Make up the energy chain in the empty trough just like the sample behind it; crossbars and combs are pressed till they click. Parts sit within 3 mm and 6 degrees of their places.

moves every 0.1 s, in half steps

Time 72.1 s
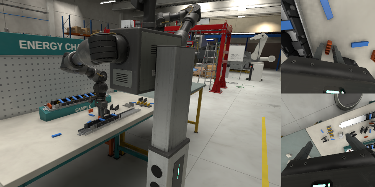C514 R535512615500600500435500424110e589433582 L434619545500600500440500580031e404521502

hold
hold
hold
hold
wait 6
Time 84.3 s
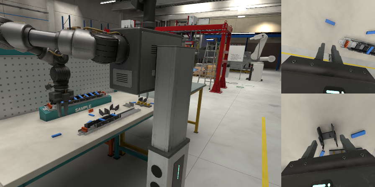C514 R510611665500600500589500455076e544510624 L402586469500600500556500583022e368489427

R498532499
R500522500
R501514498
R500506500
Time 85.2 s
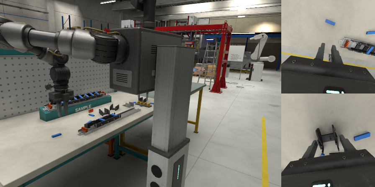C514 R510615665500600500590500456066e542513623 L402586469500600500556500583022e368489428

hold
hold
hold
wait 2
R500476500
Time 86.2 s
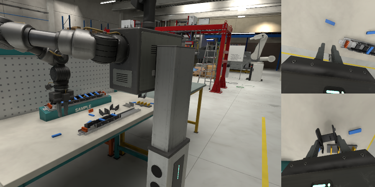C514 R508602660500600500595500470057e548505624 L402586469500600500556500583022e368489428

R460468399498430499500
R454490389498424499500e506478502
R456496394498422499500e492480502
R458500398498422499500
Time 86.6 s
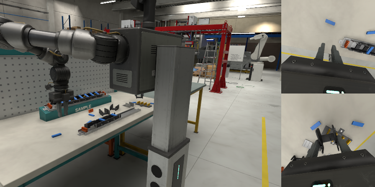C514 R500600640501600500598499519057e551500624 L402586469500600500556500583022e368489427

R459500401500420500500
R460502402499420502500
R461500404497422501500
R462500407498422499500
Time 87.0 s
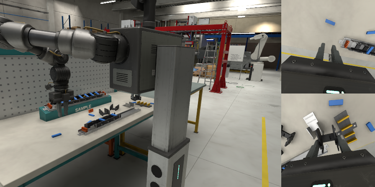C514 R493600621500600500575500566057e546499624 L402586469500600500556500583022e368489428

R462500410498422499500
R462500410500422500500e443492497
R462498407497422501500e433490493
R463498408500424500500
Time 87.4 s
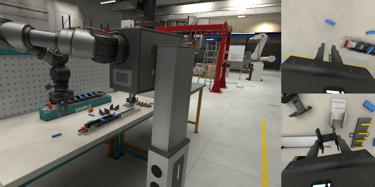C514 R486600604500600500532500595057e534498624 L402586469500600500556500583022e368489428

R463498408498424499500
R462500407500422500500
R460500406497420501500
R459500403499422502500
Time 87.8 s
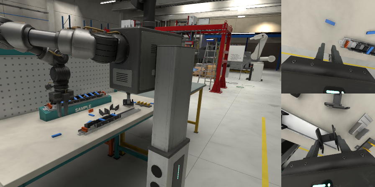C514 R479600586500600500481500598057e520498620 L402586469500600500556500583022e368489428

R458500398498422499500
R457500392500422500500e389504454
R455500391500424500500e385502446
R459502401500432500500e396502444
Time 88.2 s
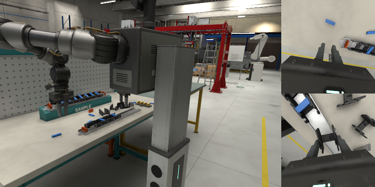C514 R471600566500600501436500577057e499499612 L402586469500600500556500583022e368489428

R463506413498444499500
R473512434498458499500
R484516454499472502500
R492512479499486502500
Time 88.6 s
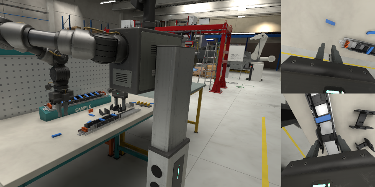C514 R466602555501600500419500558057e486501603 L402586469500600500556500583022e368489428

R497506493499494502500
R500500500
hold
hold
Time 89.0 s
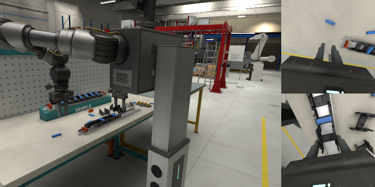C514 R466603554500600500417500556057e486502602 L402586469500600500556500583022e368489428

R500508500
R499518502500498500500
R499524502
R500526500 L500500500
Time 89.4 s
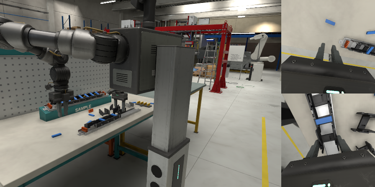C514 R466606554500600500417500555057e486505602 L402586469500600500556500583022e368489428

R500526500
R500530500
R500528500
R500526500
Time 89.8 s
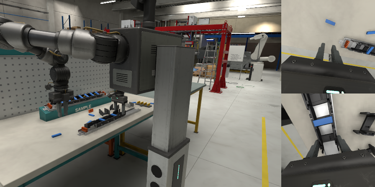C514 R466612554500600500417500555057e486509602 L402586469500600500556500583022e368489427

R500518500
R500514500
R500508500
R501506498
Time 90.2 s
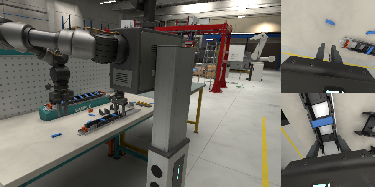C514 R466614554500600500417500555057e486512601 L402586469500600500556500583022e368489427

hold
hold
R502500501500500500510
hold
hold
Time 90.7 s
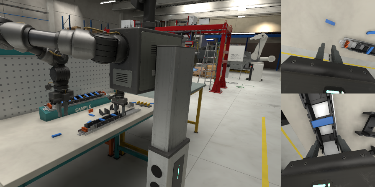C514 R466614554500600500417500555061e486512601 L402586469500600500556500583022e368489427

R500500500
hold
hold
R501480498
R500460504
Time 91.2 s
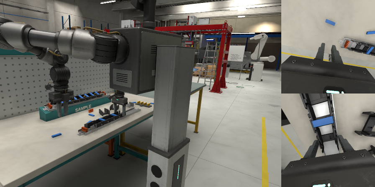C514 R466612554500600500417500555067e486512601 L402586469500600500556500583022e368489427

R491450530500494500500
R482458559500486500509e527450524
R473472584500480500500e539454532
R470486600500476500500
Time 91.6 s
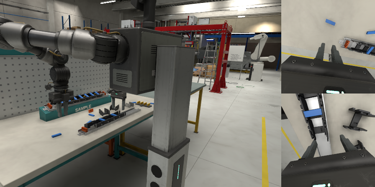C514 R462605565500600500412500547076e490503606 L402586469500600500556500583022e368489427

R466496606500474500500
R466500606500474500500
R466500604500474500500
R470502600500474500500
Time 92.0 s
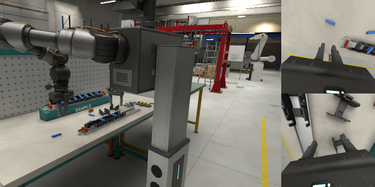C514 R456605583500600500406500534076e497499610 L402586469500600500556500583022e368489428

R472504589500478500500
R476504575500484500500
R484508556502488501500
R488512537502492501500
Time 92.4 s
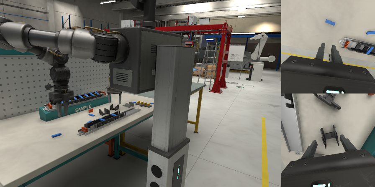C514 R451607598500600500402500521076e498499611 L402586469500600500556500583022e368489427

R493510519
hold
hold
hold
R503516499
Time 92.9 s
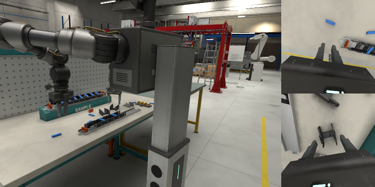C514 R450607600500600500402500520076e498500611 L402586469500600500556500583022e368489428

R502530501
R502538501
R499532502
R501524498
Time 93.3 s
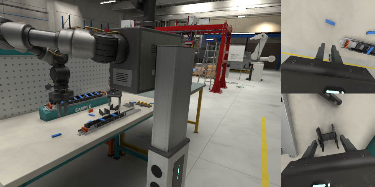C514 R451614600500600500402500520076e497504610 L402586469500600500556500583022e368489428

R500516500
hold
hold
hold
R500500500500500500472
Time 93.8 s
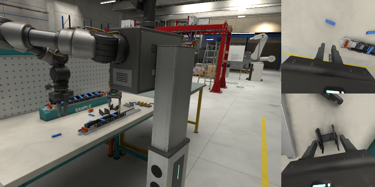C514 R451616600500600500402500520076e496506610 L402586469500600500556500583022e368489428

hold
hold
hold
hold
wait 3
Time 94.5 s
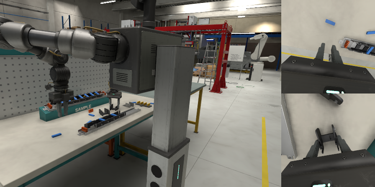C514 R451616600500600500402500520057e496506610 L402586469500600500556500583022e368489428

R501476498
R503452495500502500500
R515428476500510500500
R533428452500520500500
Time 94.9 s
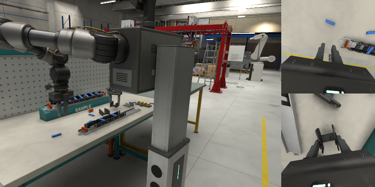C514 R452606597500600500403500524057e498501611 L402586469500600500556500583022e368489428

R550444425500526500500e523460512 Le500498500
R560468408498530499500
R566488400498532499500
R564498398498532499500
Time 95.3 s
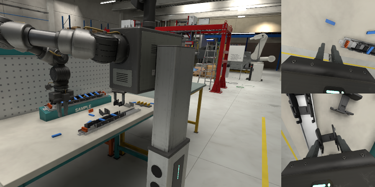C514 R464600581500600500410500543057e502496613 L402586469500600500556500583022e368489428

R560506408501526498500
R552510422501522498500
R536514442500516500500
R525516461498510499500e484516492
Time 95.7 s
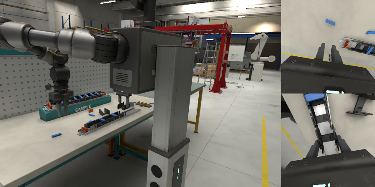C514 R473602567500600501416500555057e499500611 L402586468500600500556500583022e368489428

R512512481498504499500
R504506493
R500500500
hold
hold
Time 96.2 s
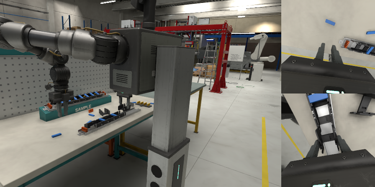C514 R474604565500600500417500556057e497501611 L402586469500600500556500583022e368489427

R502506501
R502514501500502500500
R502522501
R500524500
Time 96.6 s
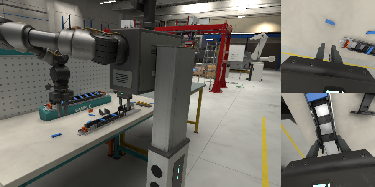C514 R474607566500600500417500556057e497503611 L402586469500600500556500583022e368489427

R500526500
R500528500
R500526500
R501524498
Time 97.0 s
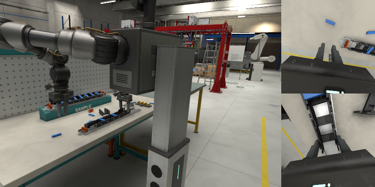C514 R474611565501600500417500556057e498508610 L402586469500600500556500583022e368489427

R500520500
R500516500
R500510500
hold
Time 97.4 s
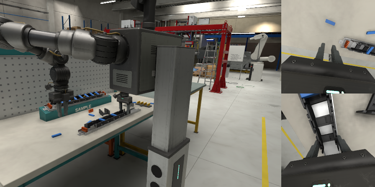C514 R474615565501600500417500556057e498511610 L402586469500600500556500583022e368489427

R500502500
hold
hold
R500502500500500500510
hold
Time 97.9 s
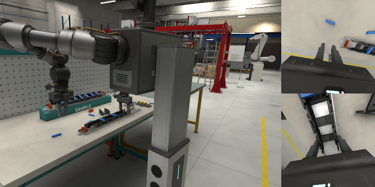C514 R474615565500600500417500556066e498511610 L402586469500600500556500583022e368489427

hold
hold
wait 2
R500476500
R497456501500504500500
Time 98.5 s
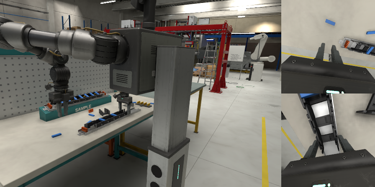C514 R474614565500600500417500556067e498510610 L402586469500600500556500583022e368489427

R482450503500524500500
R467462503500546500509
R453476503500564500500e479476489
R449486506500570500500
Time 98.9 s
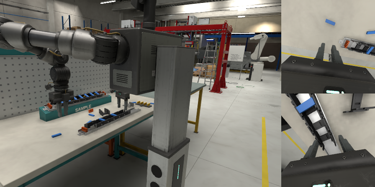C514 R469606566500600500434500575071e496504610 L402586469500600500556500583022e368489427

R448494507501574498500
R451498507500574500500
R452498505500574500500
R454498506500572500500
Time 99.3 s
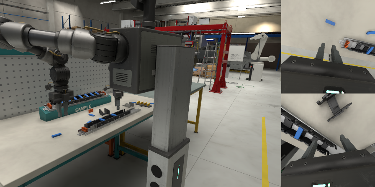C514 R459605567500600500477500597076e492504607 L402586469500600500556500583022e368489428

R454500506502574501500
R454500506502574501500
R453500503502574501500
R452500505500574500500
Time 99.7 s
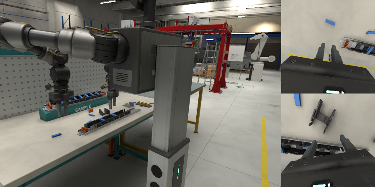C514 R450605568500600500526500597076e489507604 L402586469500600500556500583022e368489428

R452502505500572500500
R451504507500570500500
R454504506502562501500e475508480
R456506506502554501500
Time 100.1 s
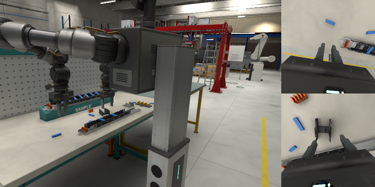C514 R441606569500600500566500575076e484510600 L402586469500600500556500583022e368489428

R469508504500540500500
R477510502500530500500
R489508503500516500500
hold
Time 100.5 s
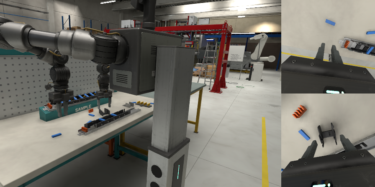C514 R436607569501600500581499559076e482512598 L402586469500600500556500583022e368489427

hold
R501500498
hold
hold
R500516500
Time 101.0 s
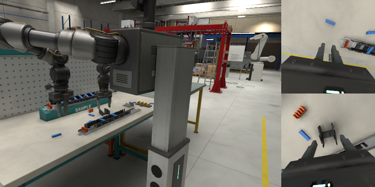C514 R436607569500600500581500559076e482512598 L402586469500600500556500583022e368489427

R500530500
R501538498
R500532500
R500524500
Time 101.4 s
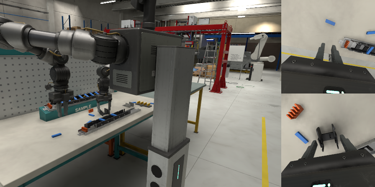C514 R436614569501600500581500559076e481516597 L402586469500600500556500583022e368489427

R500516500
hold
hold
hold
R500500500500502500472
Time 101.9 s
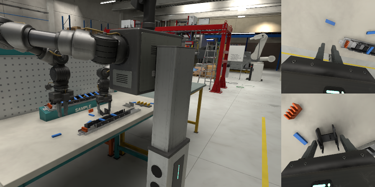C514 R436615569501600500581500559076e481517596 L402586469500600500556500583022e368489427

hold
hold
hold
hold
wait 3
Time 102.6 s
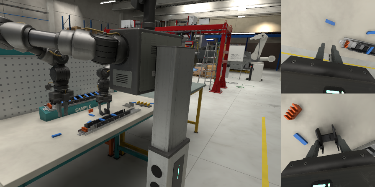C514 R436616569501600500581500558057e481517596 L402586469500600500556500583022e368489427

R502478501500496500500
R503456502500492500500
R512438503500472500500
R528438504500450500500
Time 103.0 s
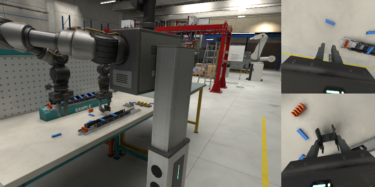C514 R437608570500600500574500567057e482513598 L402586469500600500556500583022e368489427

R546448505500434500500
R558464508500430500500
R563480509498428499500e537464531
R562488511498426499500
